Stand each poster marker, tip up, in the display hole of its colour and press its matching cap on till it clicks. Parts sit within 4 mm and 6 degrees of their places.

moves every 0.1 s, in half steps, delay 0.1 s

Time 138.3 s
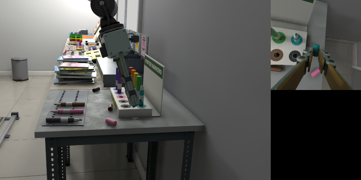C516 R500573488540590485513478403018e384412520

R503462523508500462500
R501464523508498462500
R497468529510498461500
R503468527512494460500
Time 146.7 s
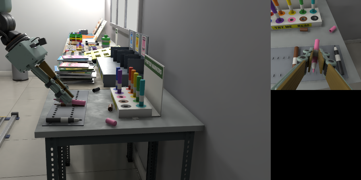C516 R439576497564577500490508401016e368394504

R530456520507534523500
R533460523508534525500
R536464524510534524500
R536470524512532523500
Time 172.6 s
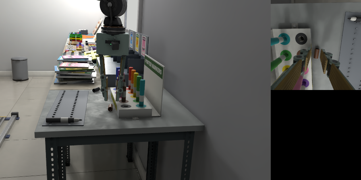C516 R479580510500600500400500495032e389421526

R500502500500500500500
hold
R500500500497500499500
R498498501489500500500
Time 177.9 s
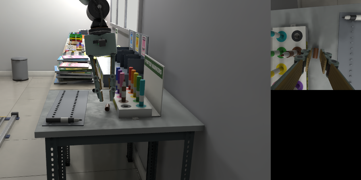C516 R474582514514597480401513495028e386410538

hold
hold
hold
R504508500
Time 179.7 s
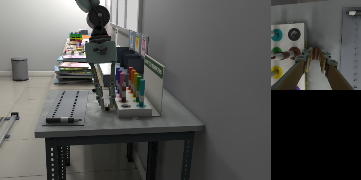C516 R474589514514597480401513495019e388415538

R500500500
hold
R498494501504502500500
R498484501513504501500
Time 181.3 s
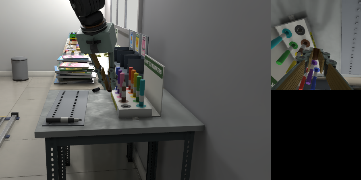C516 R477567514520587544403511522018e379412503

R517462495544506491500
R517464495546506490500
R517468495545506488500
R518474492545506488500
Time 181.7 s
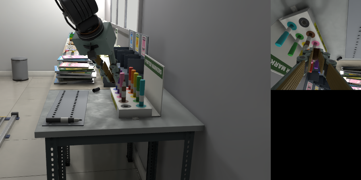C516 R480560513526573564404509528018e379418494

R519480494546506490500
R521488493546508490500
R522494495546508490500
R521502493544508491500
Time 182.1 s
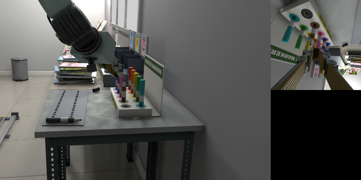C516 R484556512533547582406505535018e380436481

R521510493542508491500
R518514497534508493500
R514512496523506493500
R507508497513504495500
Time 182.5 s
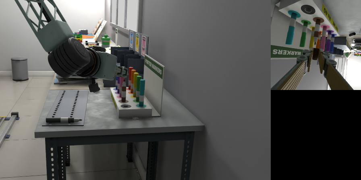C516 R488557511538526589408500539018e382451476

hold
hold
hold
R502508499498500501500
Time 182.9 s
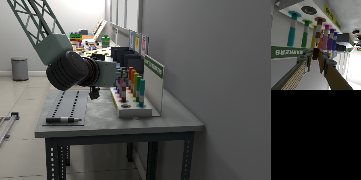C516 R489558511540520589409500541018e383456475

R502518499
R500526500
R500528500
R500528500
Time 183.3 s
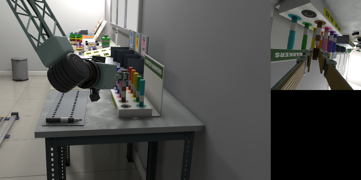C516 R489562511539521589408500540018e384460475

R500528500500502500500
R500522500
R500516500
R500512500
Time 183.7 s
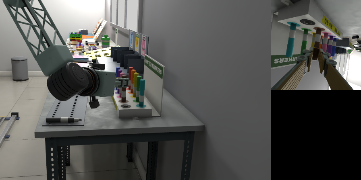C516 R489567511540520589409500541018e384464474

R500512500
hold
hold
R499506503498500501510
R499502503496500502514
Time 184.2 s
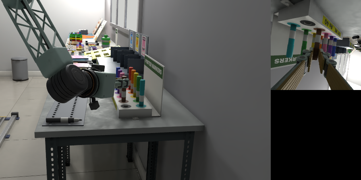C516 R489567511540519589409500541018e384464474

hold
hold
hold
R499498498
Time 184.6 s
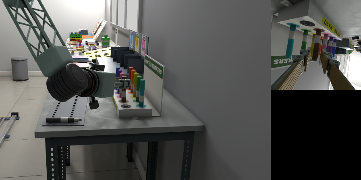C516 R489568511540521589409500541032e384463474

R495498489497502508500
R490500480491506515500
R483500475485508521500
R480506473479510528500
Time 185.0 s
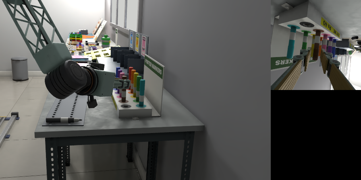C516 R487567508541527587410496544032e382456474

R479506474476512531500
R476506473474512532500
R473508472474512532500
R471510471475510534500
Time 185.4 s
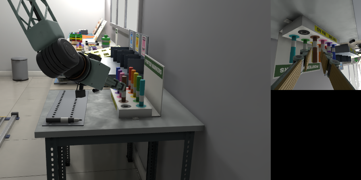C516 R482569503541547578417485553032e378439476

R469510472475510534500
R469510472473512535500
R467510473473512533500
R464508471473512533500
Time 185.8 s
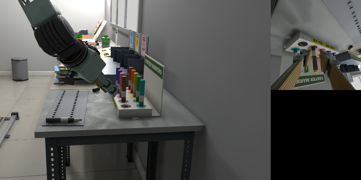C516 R476571497535567565427476564032e376426480

R464512470475512534500
R464512471475512534500
R464514471473512535500
R463512474473512533500
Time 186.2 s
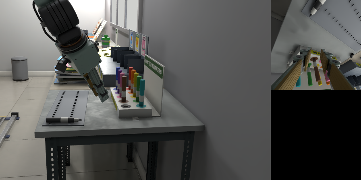C516 R468574490524583551440472575032e375418486

R463512474473512533500
R463512474473512533500
R464514476473514535500
R461514475475514534500
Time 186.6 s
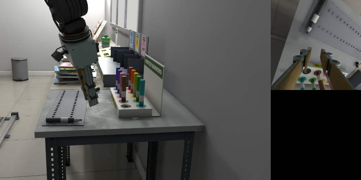C516 R461576485508594534454474585032e376415492

R464512476474512532500
R467512477473512533500
R466512480473514533500
R468512481473514533500
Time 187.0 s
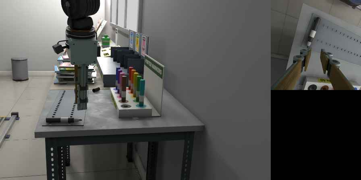C516 R453578480490598518468480593032e380418498

R469512483473514533500
R472510484473512533500
R472510485475512530500
R478508488477512527500
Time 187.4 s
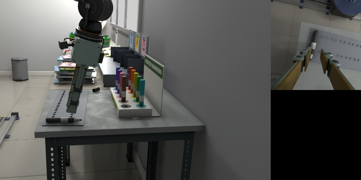C516 R447580476470595504481490598032e386426503

R483506490481508521500
R489506494486504514500
R492502497492502508500
hold
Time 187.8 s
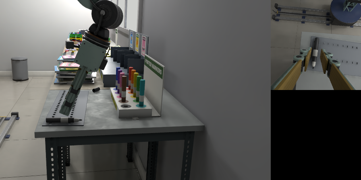C516 R443581474459591495488500599032e389432506

hold
hold
R498516501
R498530501
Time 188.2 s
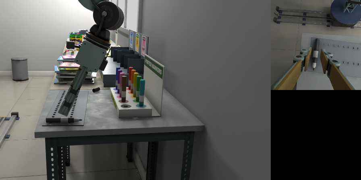C516 R443581474458591495488500599032e389433506

R498536501501500502500
R500530500
R500520500
R500510500
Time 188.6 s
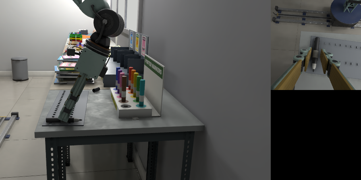C516 R443588474457590495488500599032e391438506

hold
R500500500499500498468
hold
hold
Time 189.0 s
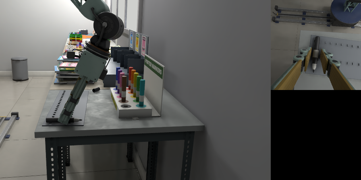C516 R443589474458591495488500599032e391437506

hold
hold
hold
hold
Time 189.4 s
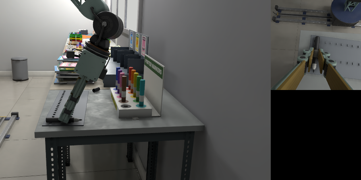C516 R443589474458591495488500599016e391437506

hold
R503490501503498497500
R505472502510494492500
R512450502515490483500
R519438503521486476500
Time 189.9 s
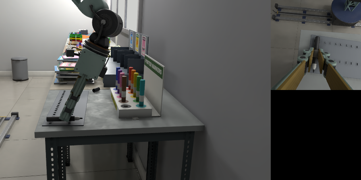C516 R444585475462592497485497599016e388430505

R526434506523486471500
R532440510524486469500
R538450513524486469500
R541458515524486469500
